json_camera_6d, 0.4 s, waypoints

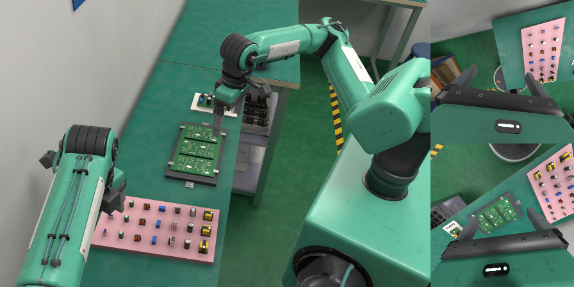R 34 -62 1135, -11 75 65, -49 53 -69, 110. L -230 162 837, -11 75 65, 49 -53 69, 110. Camera 915, 11 -75 -65
{"right": {"position": [0.034, -0.062, 1.135], "rotation": [0.864, 0.396, -0.313, -0.493, 0.528, -0.692], "gripper": 0.110}, "left": {"position": [-0.230, 0.162, 0.837], "rotation": [-0.864, -0.395, 0.312, 0.492, -0.528, 0.692], "gripper": 0.110}}

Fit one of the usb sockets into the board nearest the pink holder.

{"right": {"position": [0.028, -0.055, 1.136], "rotation": [0.864, 0.396, -0.313, -0.493, 0.528, -0.692], "gripper": 0.055}, "left": {"position": [-0.230, 0.167, 0.831], "rotation": [-0.864, -0.395, 0.312, 0.492, -0.528, 0.692], "gripper": 0.110}}
